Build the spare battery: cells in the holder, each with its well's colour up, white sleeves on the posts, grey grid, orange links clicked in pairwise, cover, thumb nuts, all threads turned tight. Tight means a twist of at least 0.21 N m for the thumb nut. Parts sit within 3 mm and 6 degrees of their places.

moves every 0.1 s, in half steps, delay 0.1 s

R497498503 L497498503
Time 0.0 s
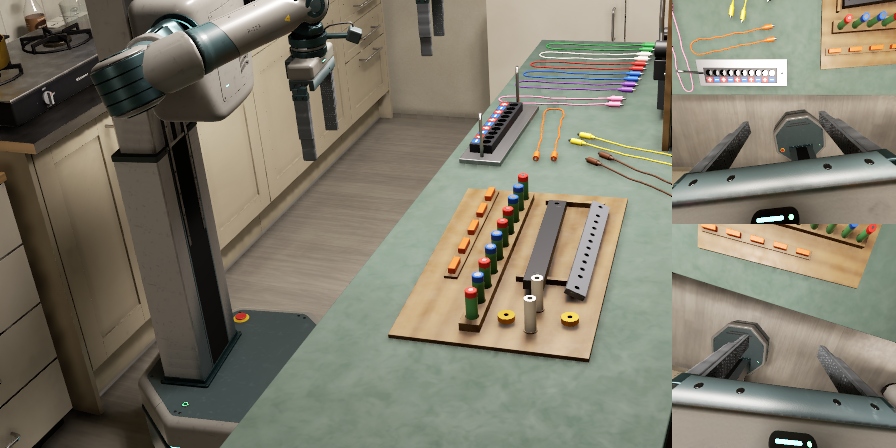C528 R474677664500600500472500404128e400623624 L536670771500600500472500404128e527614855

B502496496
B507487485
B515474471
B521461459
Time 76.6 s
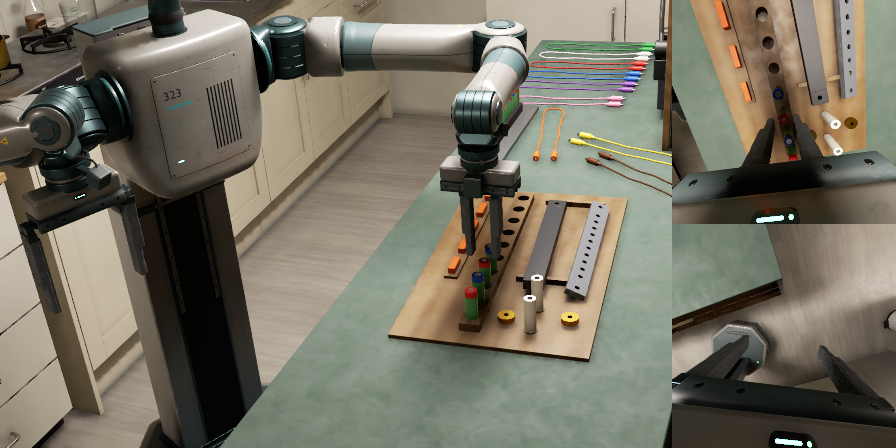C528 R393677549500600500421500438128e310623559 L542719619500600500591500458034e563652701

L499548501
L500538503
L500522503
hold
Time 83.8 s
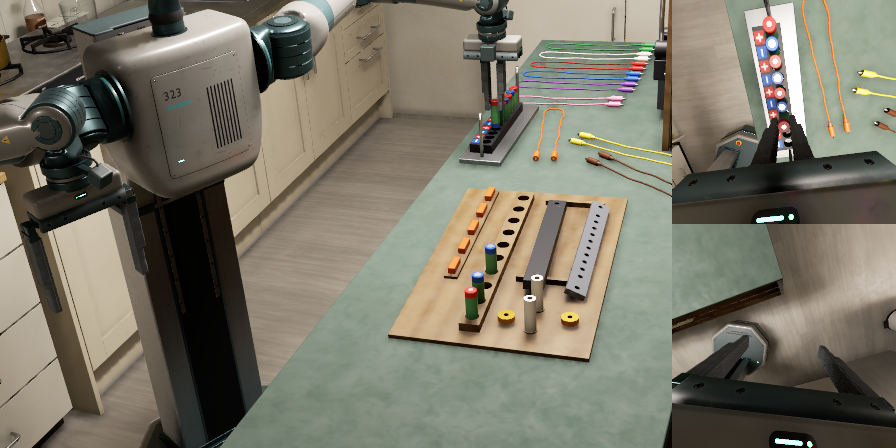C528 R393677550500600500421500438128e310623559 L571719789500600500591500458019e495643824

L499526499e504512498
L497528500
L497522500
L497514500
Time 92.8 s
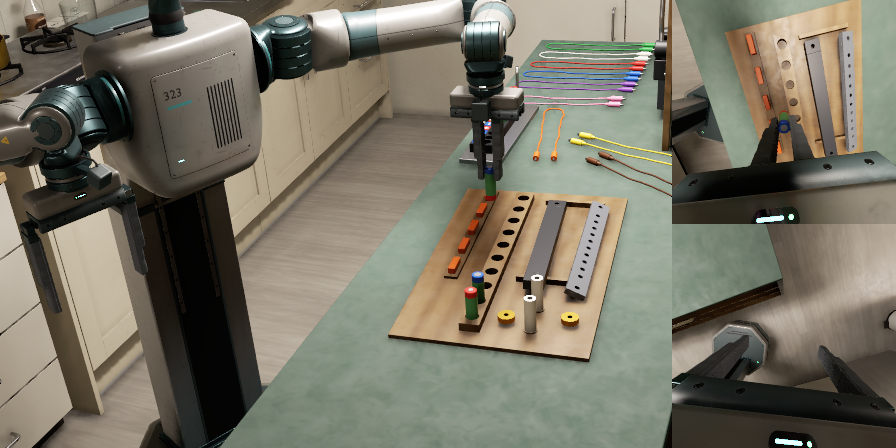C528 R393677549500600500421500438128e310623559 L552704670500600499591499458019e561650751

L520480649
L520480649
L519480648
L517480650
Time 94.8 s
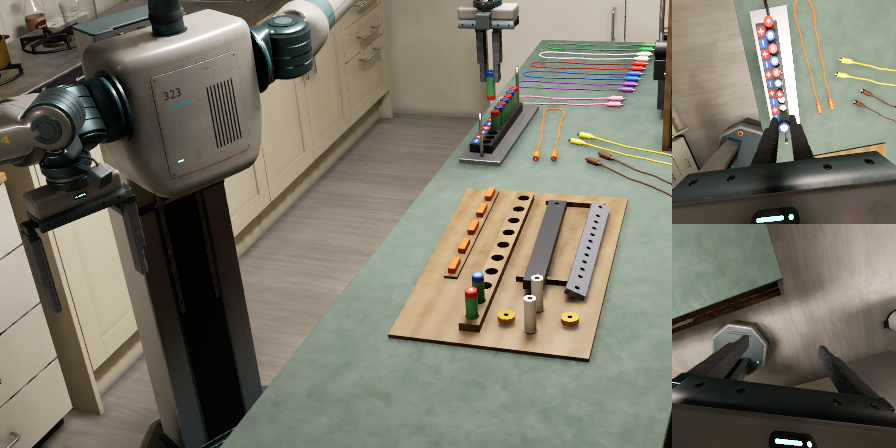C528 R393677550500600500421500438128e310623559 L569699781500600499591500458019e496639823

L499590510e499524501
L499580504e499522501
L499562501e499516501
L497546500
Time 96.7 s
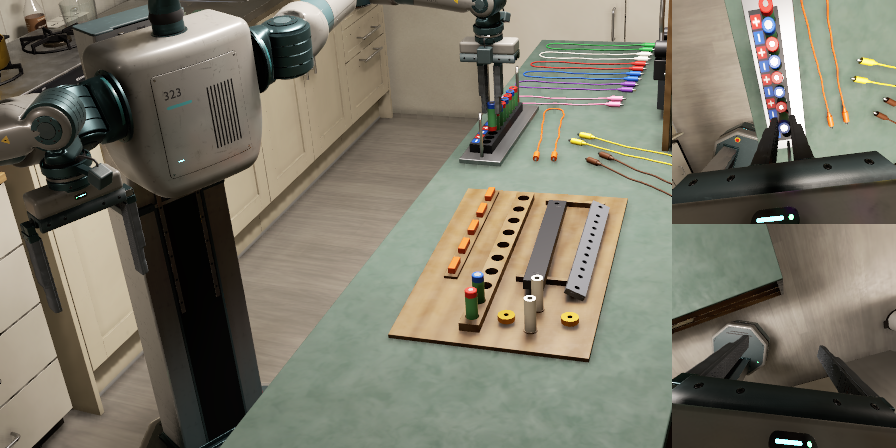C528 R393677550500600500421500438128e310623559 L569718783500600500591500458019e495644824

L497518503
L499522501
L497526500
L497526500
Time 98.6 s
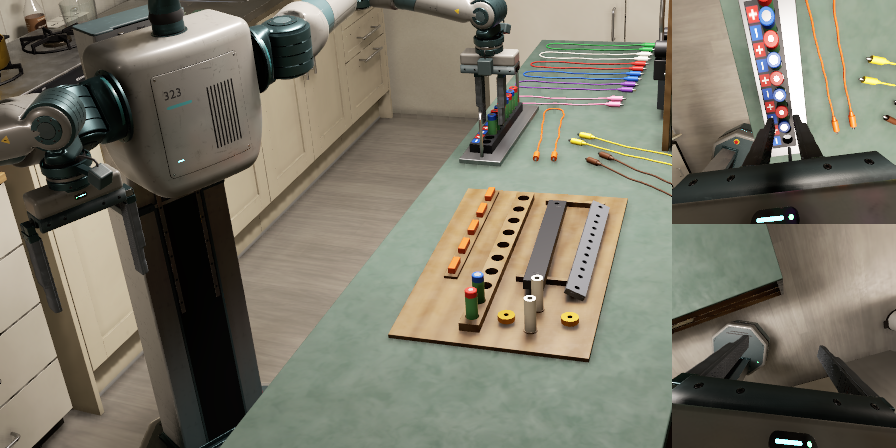C528 R393677550500600500421500438128e310623559 L569725783500600500591500458034e495645824

L497420494
L494410478e506482497
L489414454e514482494
L483430420e532490487
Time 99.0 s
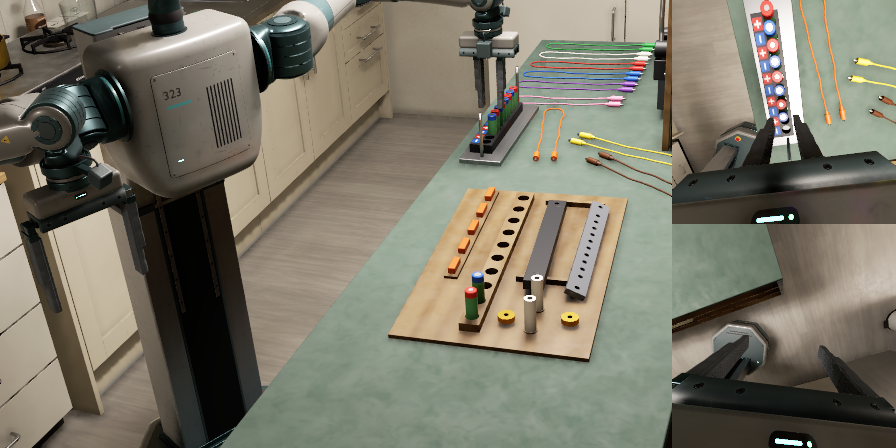C528 R393677550500600500421500438128e310623559 L569713781500600500591500458034e494643824

L476446392e546492481
L472466370e563498472
L470480358
L468490354
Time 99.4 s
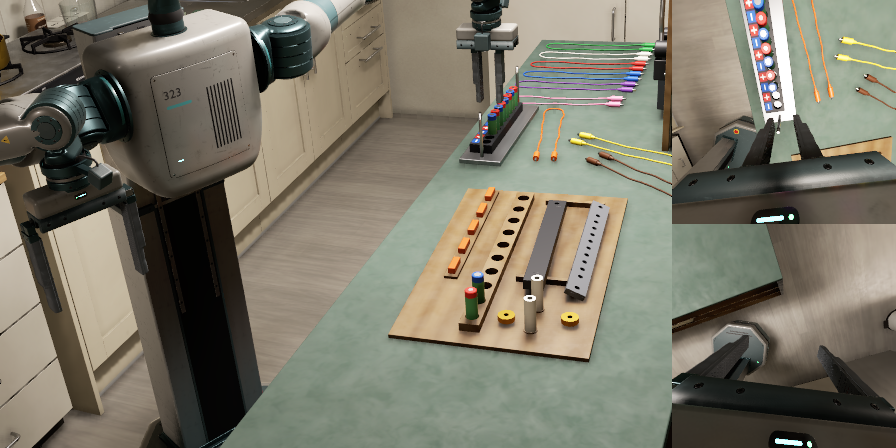C528 R393677549500600500421500438128e310623559 L565705765500600500591500458034e500641821

L468494351
L467498352e598508441
L467498349
L468498351
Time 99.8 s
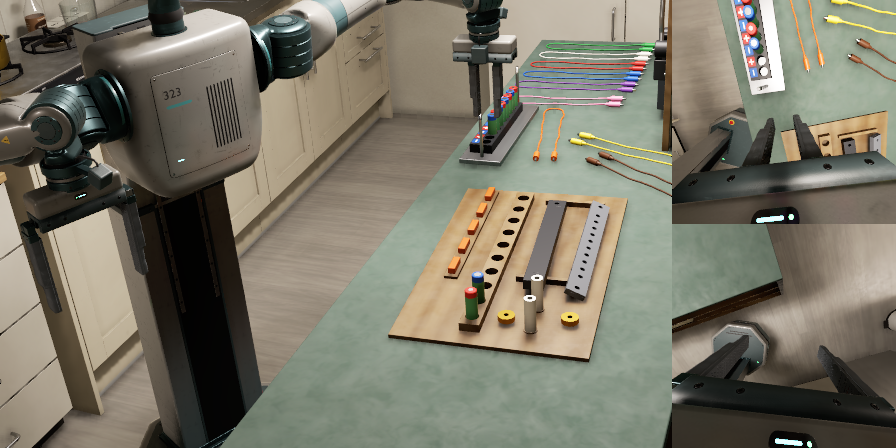C528 R393677549500600500421500438128e310623559 L561704741500600500591500458034e514641814

L468498351
L468498351
L467498349
L467498349
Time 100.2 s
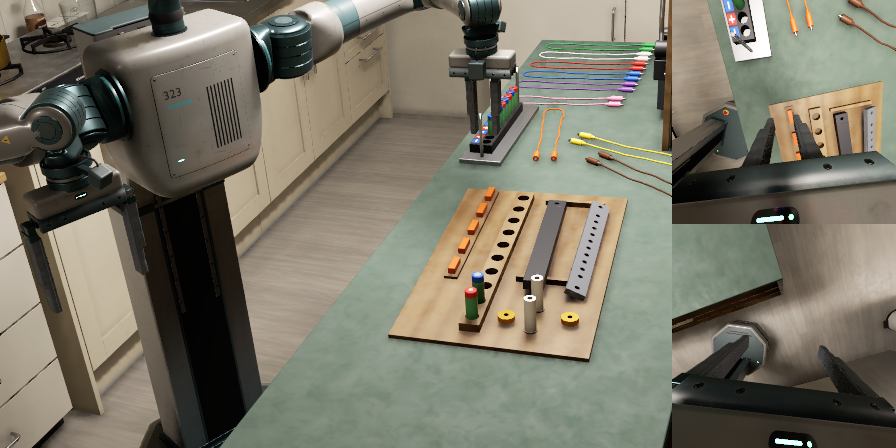C528 R393677550500600500421500438128e310623559 L556704717500600500591500458034e532643801

L467498349
L468498351
L467498352
L468498351
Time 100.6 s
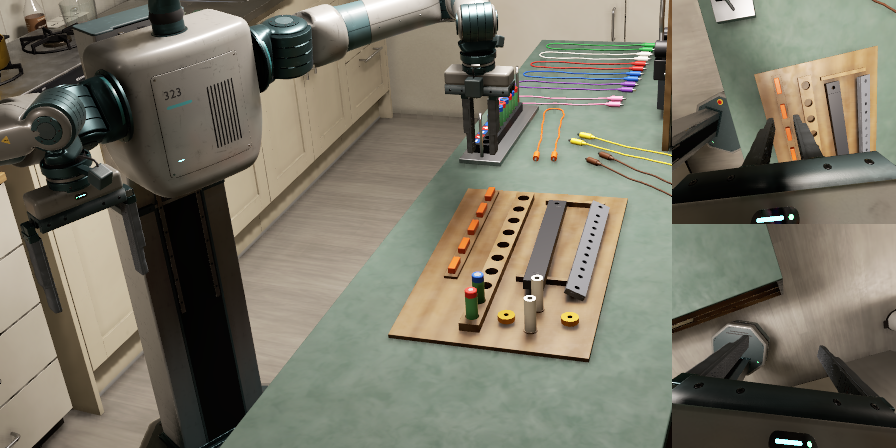C528 R393677549500600500421500438128e310623559 L552704693500600500591500458034e548646781

L467498349e569514336
L468498351e557510336
L468498351e546504333
L468498351
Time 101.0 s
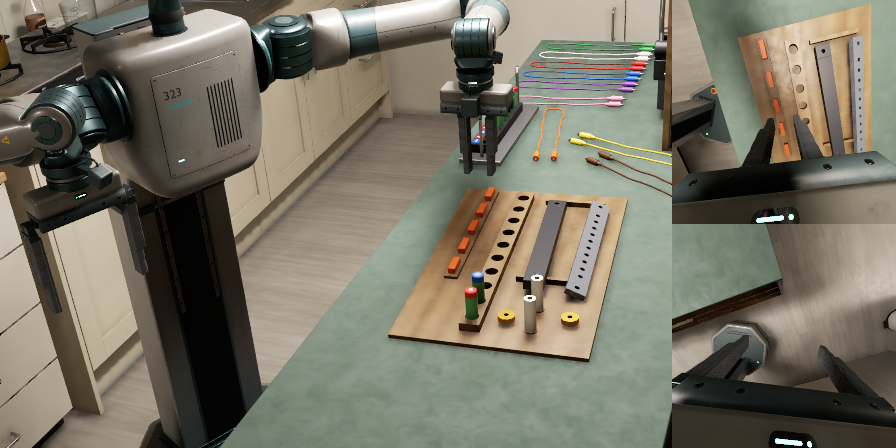C528 R393677549500600500421500438128e310623559 L547704670500600500591500458034e560648756

L468498351
L468498351
L468498351
L468498351
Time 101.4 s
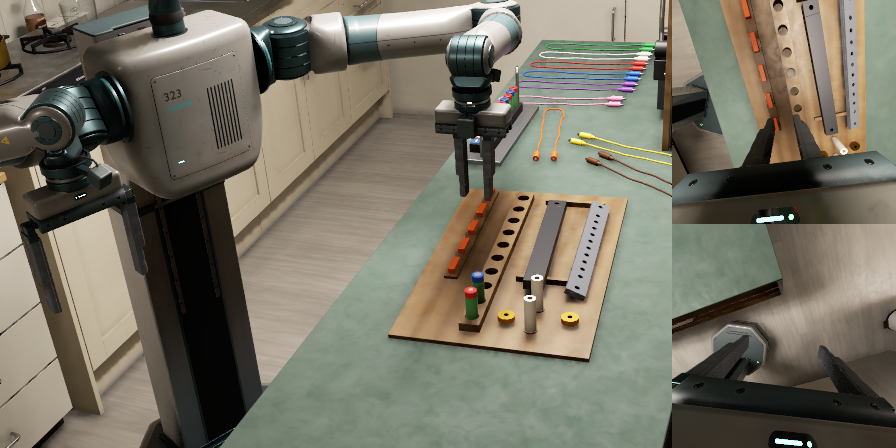C528 R393677549500600500421500438128e310623559 L543704646500600500591500458034e565649730

L467498352
L467500352
L470502352
L470512355
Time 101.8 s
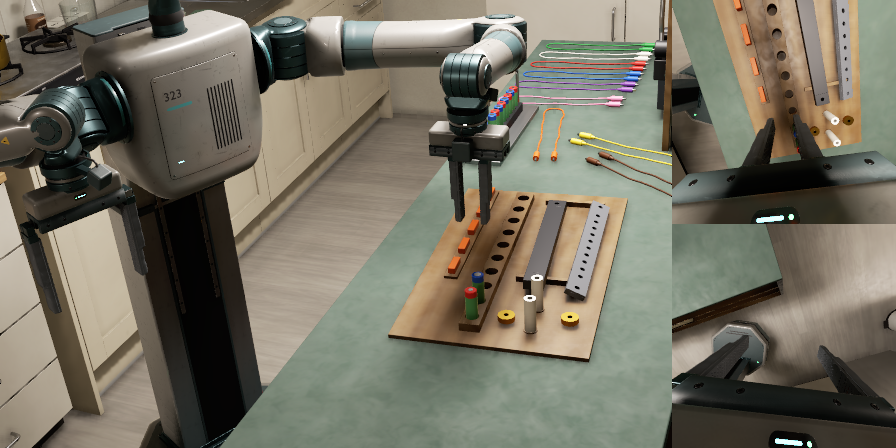C528 R393677549500600500421500438128e310623559 L538704622500600500591500458034e564650705

L472524362
L476542383
L482556411
L489560445
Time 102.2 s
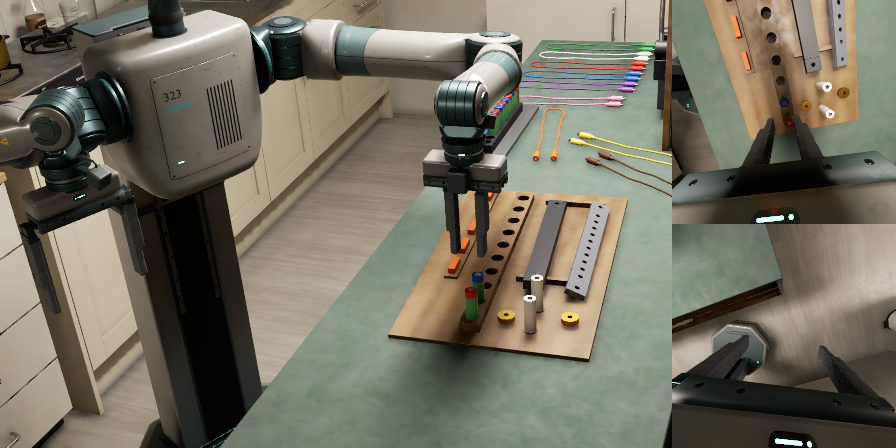C528 R393677549500600500421500438128e310623559 L533708600500600501591501458034e557651683

L495552473
L500536492
hold
hold
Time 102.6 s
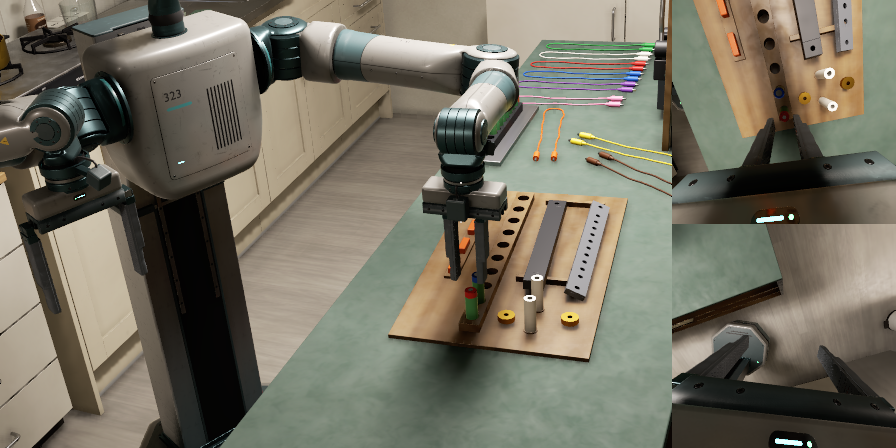C528 R393677549500600500421500438128e310623559 L532716595500600500591500458034e554656677

hold
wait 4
L502498504
L503498506
hold
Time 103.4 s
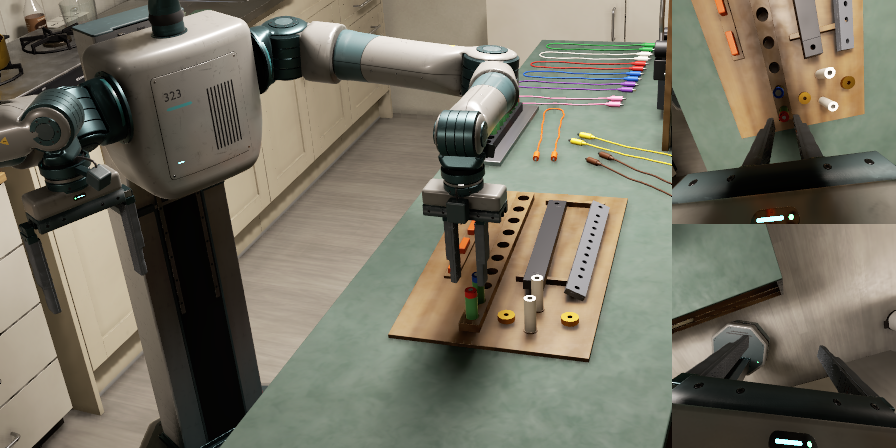C528 R393677549500600500421500438128e310623559 L532717595500600500591500458034e554656678

hold
hold
hold
L502512504
L502526504
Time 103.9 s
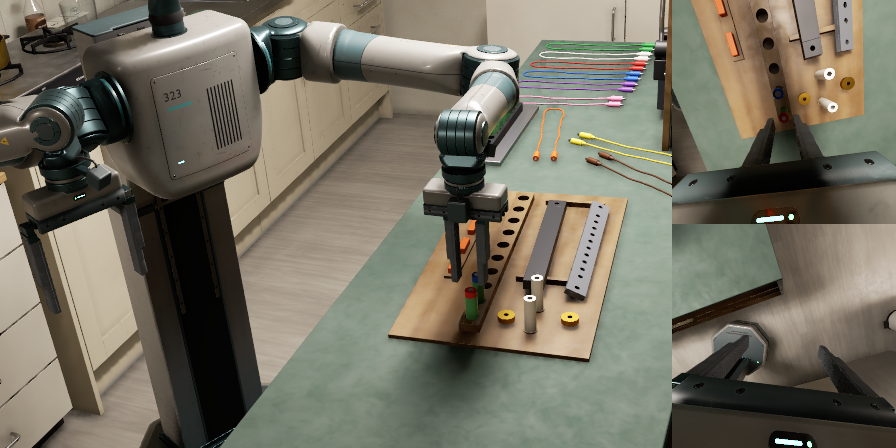C528 R393677549500600500421500438128e310623559 L533717595500600500591500458034e555656678

L502542504e499516501
L502550504
L502548504
L500538506
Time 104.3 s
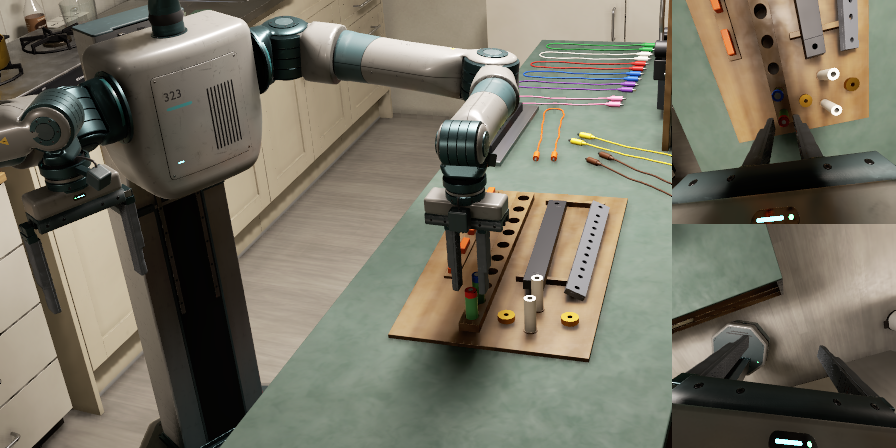C528 R393677549500600500421500438128e310623559 L533722596500600500591500458034e555658678

L500524503
hold
hold
L500498503500500500465
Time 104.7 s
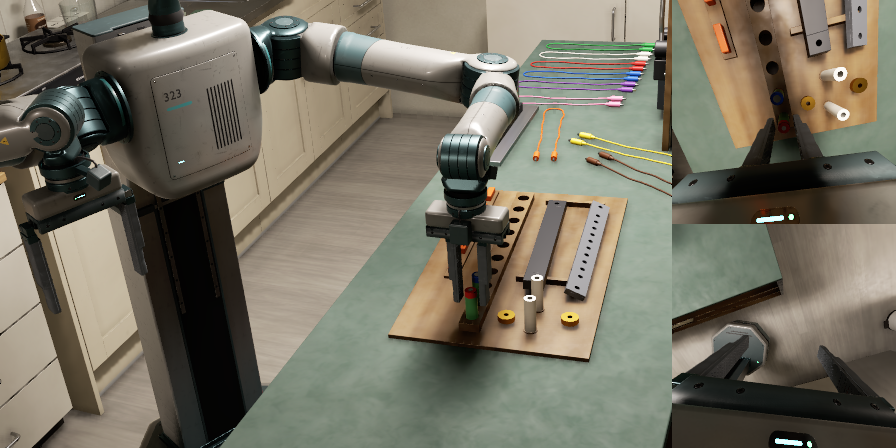C528 R393677549500600500421500438128e310623559 L533727596500600500591500458034e554661679

L500498503
hold
hold
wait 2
L500484503
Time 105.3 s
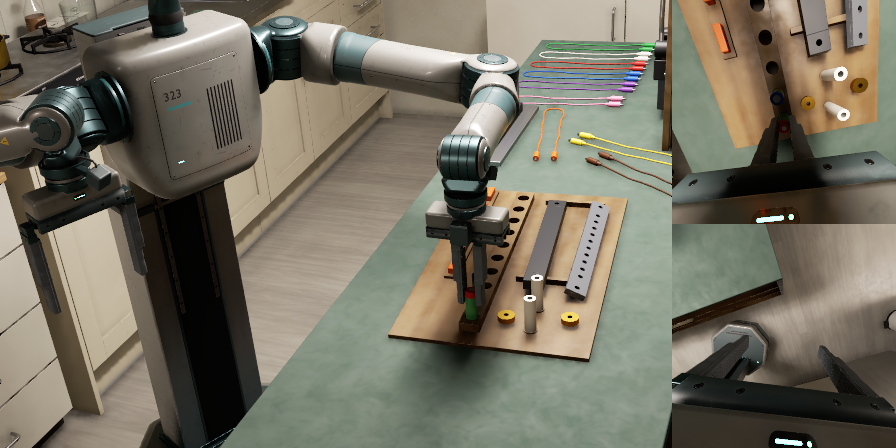C528 R393677549500600500421500438128e310623559 L533728596500600500591500458019e554661679

L500466503
L500436503
L499414504
L500400511
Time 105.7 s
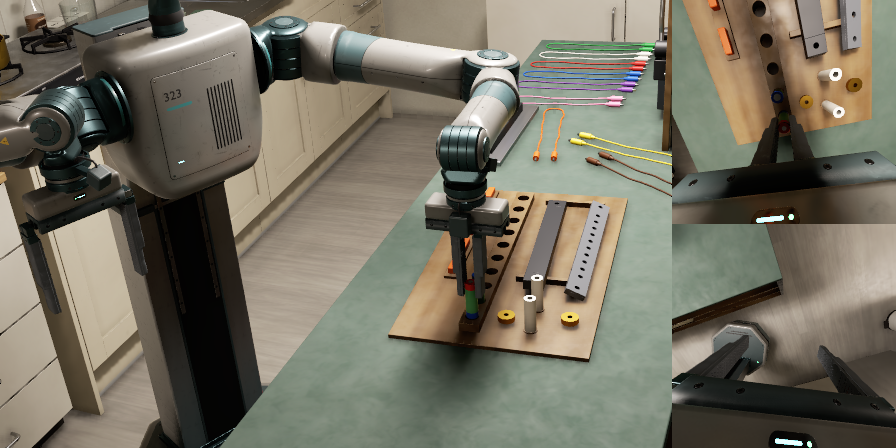C528 R393677549500600500421500438128e310623559 L533722596500600500591500458019e555659678

L503398525
L511406555
L516422587
L521442617
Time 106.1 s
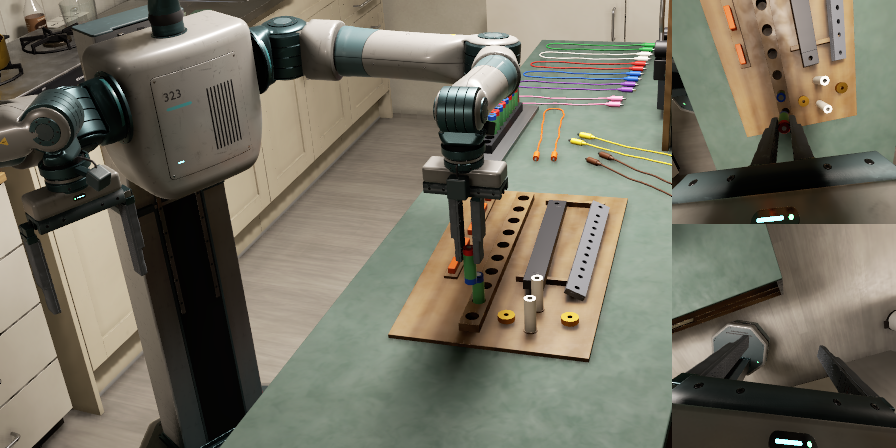C528 R393677549500600500421500438128e310623559 L534707600500600500591499458019e556651681

L524460637
L526474647
L527482651
L526488652
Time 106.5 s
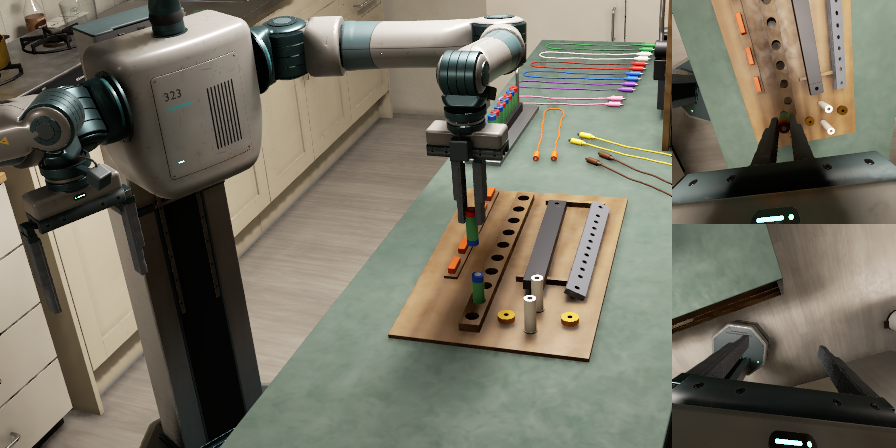C528 R393677549500600500421500438128e310623559 L538700621500600499591499458019e562648698

L526490652
L526490652
L527490654
L527490654
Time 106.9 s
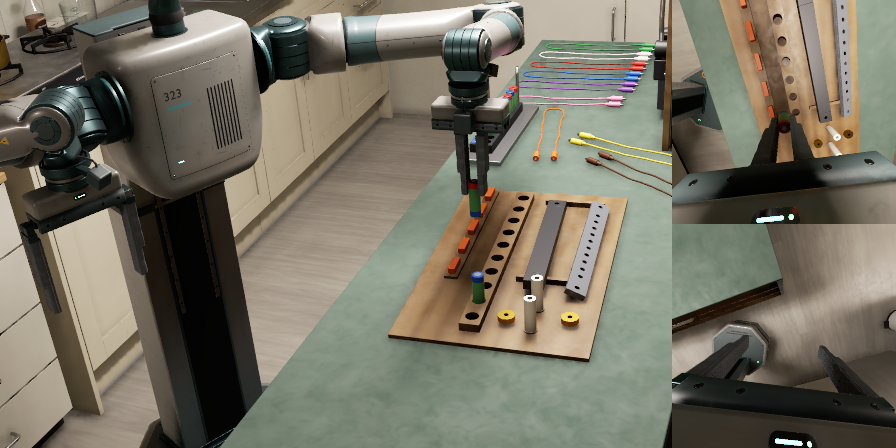C528 R393677549500600500421500438128e310623559 L542699644500600499591499458019e565648722

L525492654e479492655
L526490652e468490658
L525490651e460490655
L525490651e450492654
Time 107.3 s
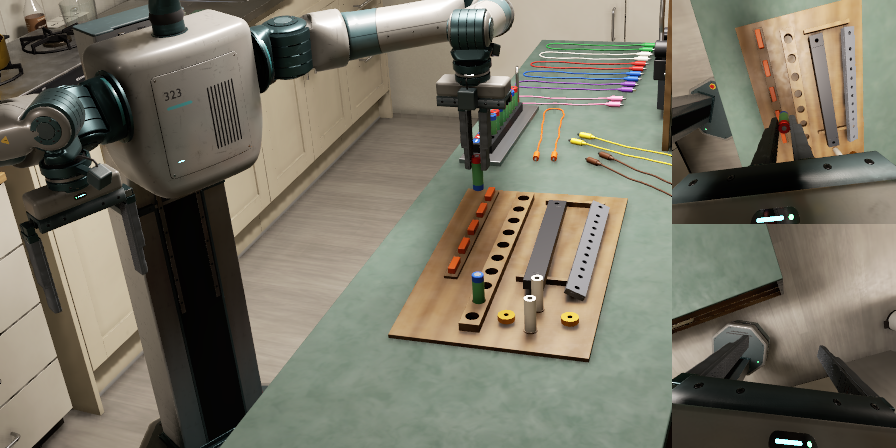C528 R393677549500600500421500438128e310623559 L546698668500600499591499458019e562647747

L525490651e438490651
L526490652
L526490652
L525490651
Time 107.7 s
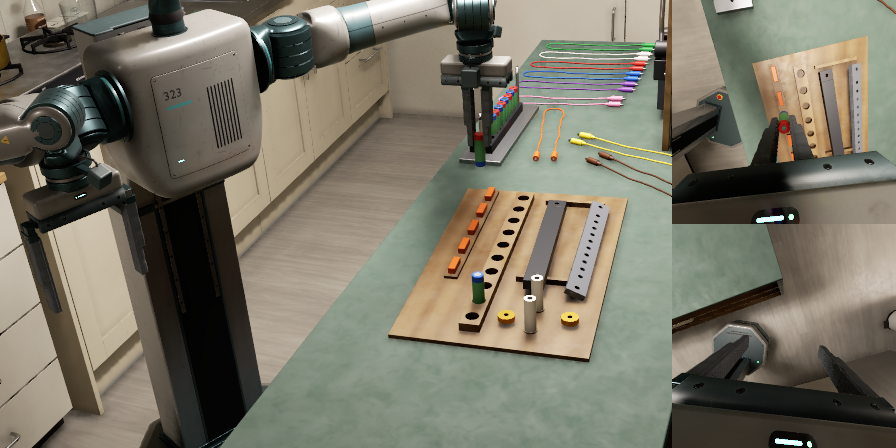C528 R393677549500600500421500438128e310623559 L550696688500600499591500458019e553645772

L525490651
L525488651e401494618
L526488649e398500610
L526488649
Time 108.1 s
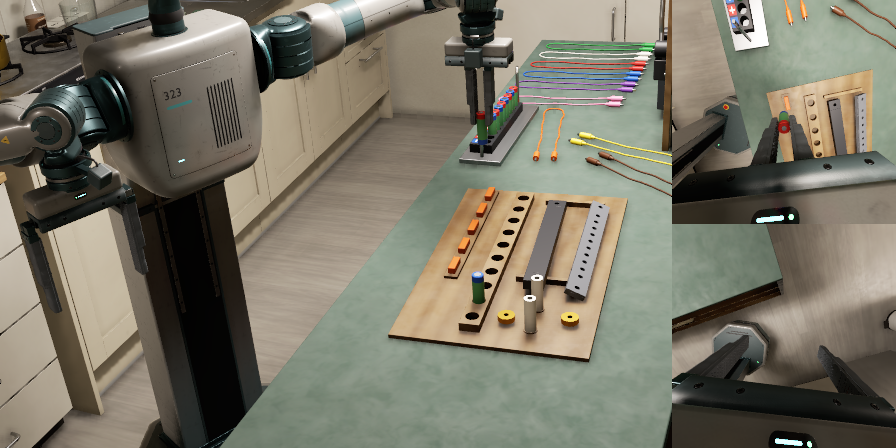C528 R393677550500600500421500438128e310623559 L555695712500600499591500458019e538644794

L525490651
L525492651
L525490651e395480572
L525490651e400474562
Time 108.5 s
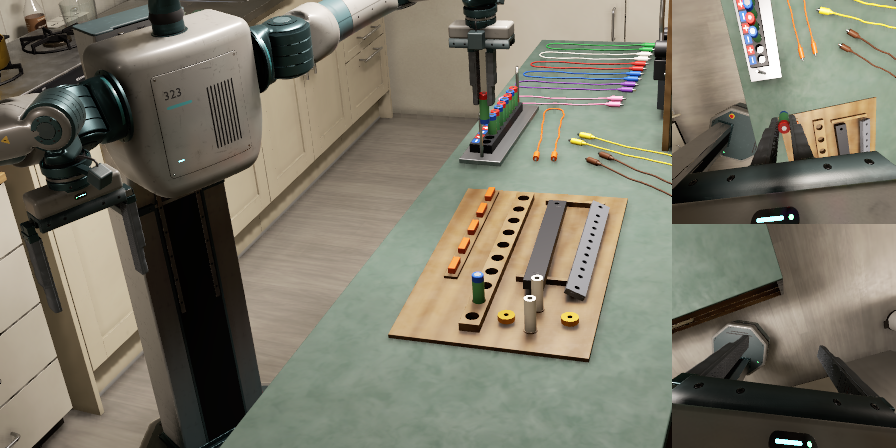C528 R393677550500600500421500438128e310623559 L559694738500600499591500458019e521644810

L525492651e398454555
L524502648e408462544
L522514642
L520532621
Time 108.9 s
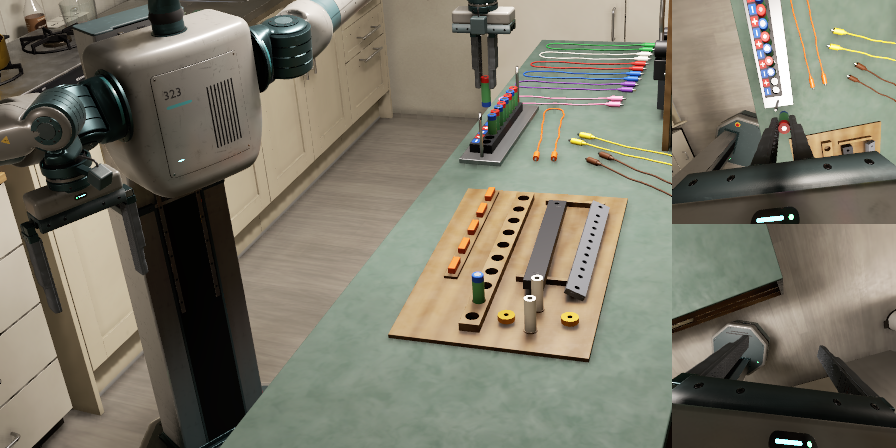C528 R393677550500600500421500438128e310623559 L564693762499600499591500458019e505639819

L515554597
L510576562
L505592532e485518507
L500592514e499522501
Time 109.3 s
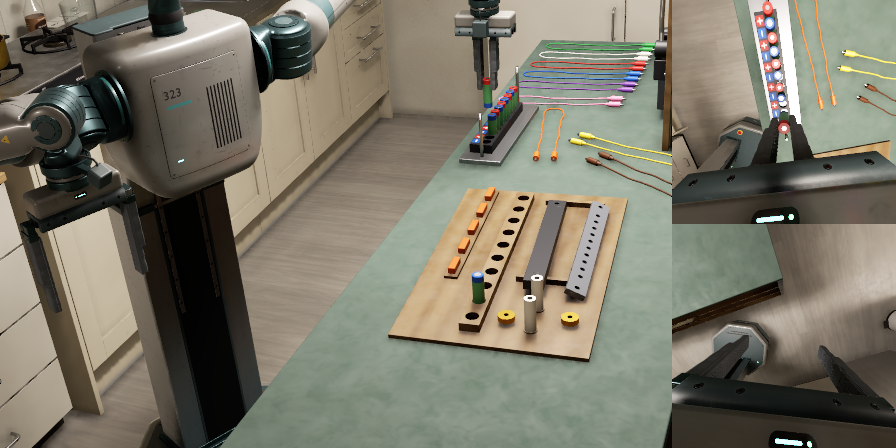C528 R393677550500600500421500438128e310623559 L566702776500600499591500458019e496638823

L499582504e503520500
L497562500e503514500
L497546500e504508498
L497528500e504510498
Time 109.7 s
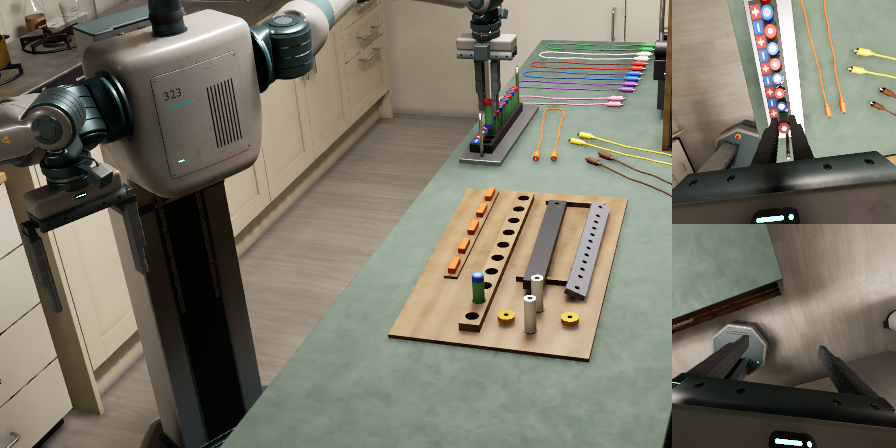C528 R393677550500600500421500438128e310623559 L566715777500600500591500458019e495641823

L497514500e500502500
L499506501e500500500
hold
hold
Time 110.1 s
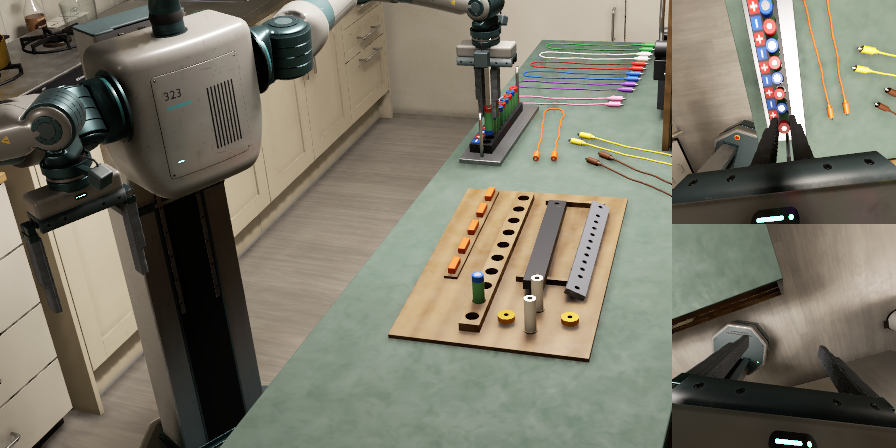C528 R393677550500600500421500438128e310623559 L566718777500600500591500458019e496641823

hold
hold
L497498500
hold
L494498497
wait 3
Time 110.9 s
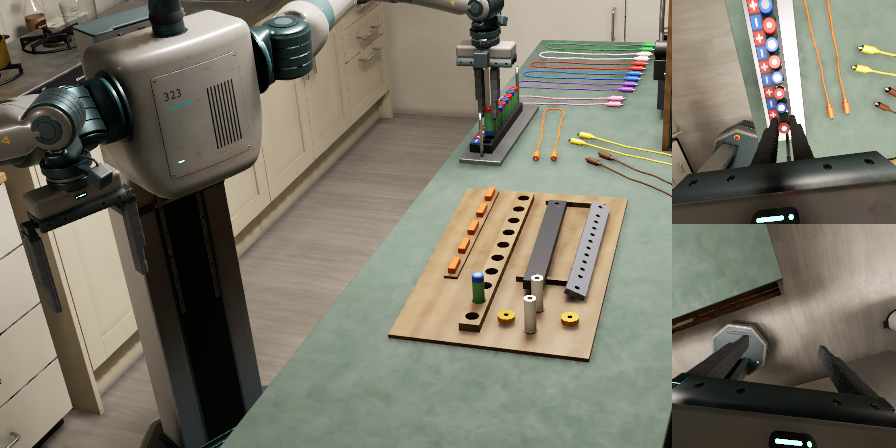C528 R393677550500600500421500438128e310623559 L566718777500600500591500458019e496641823

hold
L499502501
L497508503
L497514503
L497518503
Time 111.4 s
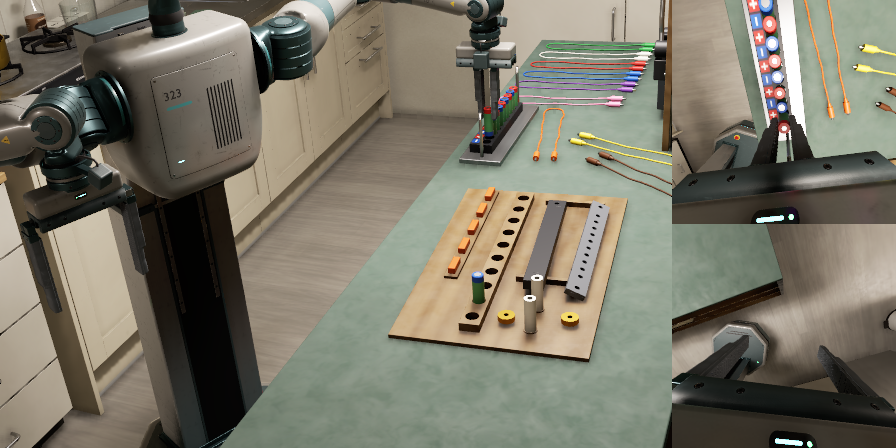C528 R393677550500600500421500438128e310623559 L566719777500600500591500458019e495641823

L499522501
L497526500
L497532500e503514500
L497538500
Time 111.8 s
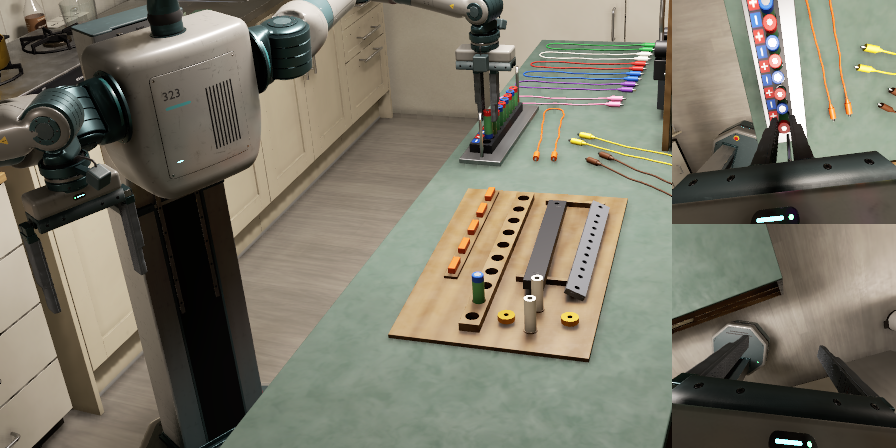C528 R393677549500600500421500438128e310623559 L566721777500600500591500458019e496641823

L500540500
hold
hold
hold
